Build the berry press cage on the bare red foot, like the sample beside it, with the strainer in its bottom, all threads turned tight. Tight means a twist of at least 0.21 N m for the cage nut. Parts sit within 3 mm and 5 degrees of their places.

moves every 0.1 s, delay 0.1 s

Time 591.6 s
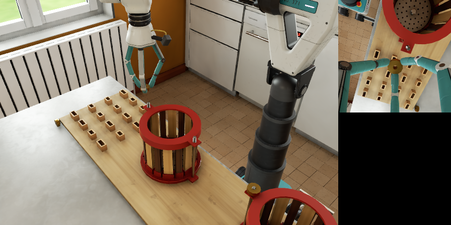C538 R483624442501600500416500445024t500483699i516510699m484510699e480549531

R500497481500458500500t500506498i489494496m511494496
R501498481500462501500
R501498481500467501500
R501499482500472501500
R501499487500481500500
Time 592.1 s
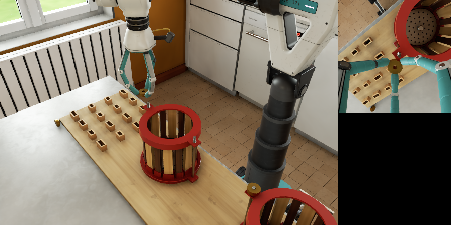C538 R482624434500600500458501409024t500482699i516510699m483510699e478550523

hold
hold
hold
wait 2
R503500500
R505502501e500500504
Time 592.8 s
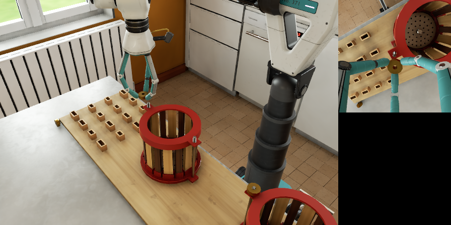C538 R482624432500600500469501405024t500482699i516510699m483510699e478551520

R507503501e500500504
R507503501e500500503
R507503501
R507504502
R507504502
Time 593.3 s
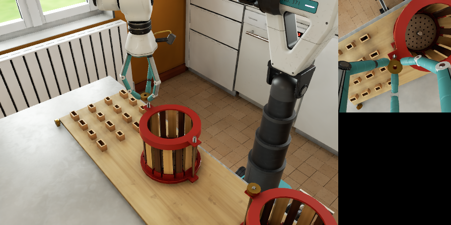C538 R483625432500600500469500405024t500482699i516510699m483510699e478550520

R506504501
R504503500
R503503500
R502503500
R502503500
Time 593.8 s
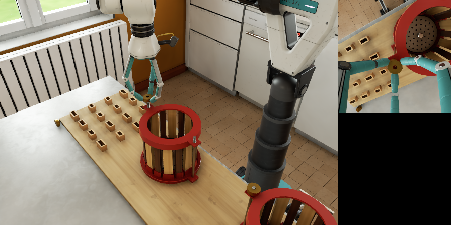C538 R485627433500600500469501405024t500482699i516510699m483510699e478551520

R502503500
R502504500
R501505500
R501506500
R501506500
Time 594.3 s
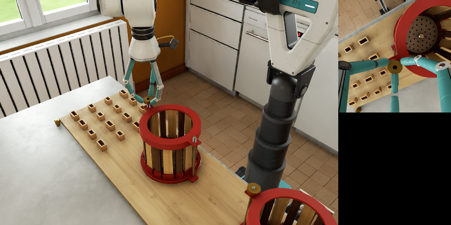C538 R485629433500600500469501405024t500482699i516510699m483510699e478552520

R502506500
R502505500
hold
hold
hold
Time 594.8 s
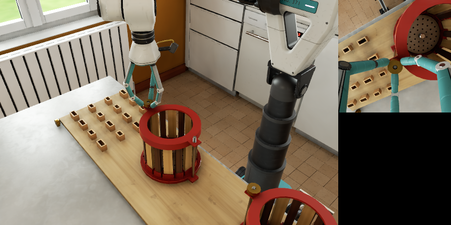C538 R485632433500600500469500405024t500482699i517509699m484510699e477553520

R502499500500514500500
R502499500500529500500
R502499500500549500500e501496503
R502499500500562500500
R502499499500570500500
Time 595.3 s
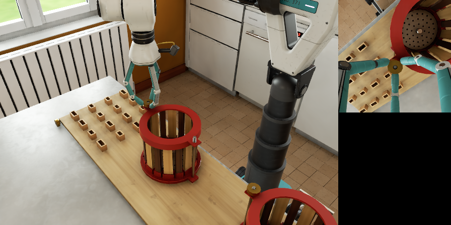C538 R485632433501600500438501421025t500482699i517509699m484511699e478552520

R501499499500574500500t500506499i487495495m510493496e502493501
R501499500500575500500
R501499500500576501500
R502499500500576501500
R501499500500576500500e502492502
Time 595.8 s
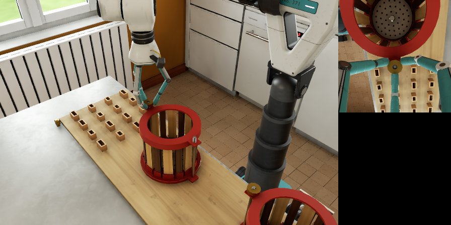C538 R485632432501600500400501502025t500482699i517509698m484510698e478550520

R501499500500575500500
R501499500500575500500
R502499500500575501500t500508498i487495496m511493497
R502499501500576501500i488496496m510494497e502493502
R502499501500576500500
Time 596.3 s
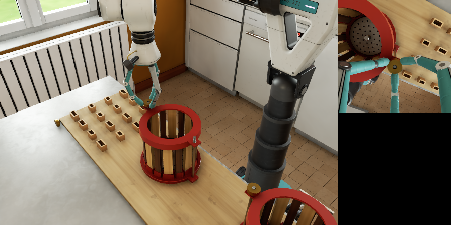C538 R485632432501600499453501588024t500481699i517509698m484509698e479547520

R502499501500576500500
R502499500500576500500t500509498i486495496m512493496e503490500
R502499500500576500500t500511497i484494495m513492495
R502499500501576500500t500512496i483493494m515491494
R502499500500575500500
